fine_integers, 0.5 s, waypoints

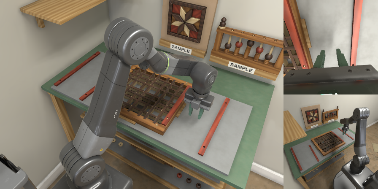R 516 -231 905, 0 1 -100, 0 -100 -1, 32. Base. Camera -165 -384 1661, 61 39 -69, 53 -85 -1
51603,-23146,90527,-31359,31,-78,3189,0,0,0

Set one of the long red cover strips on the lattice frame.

49937,-31865,87258,-31410,164,25,3189,-19,2,1
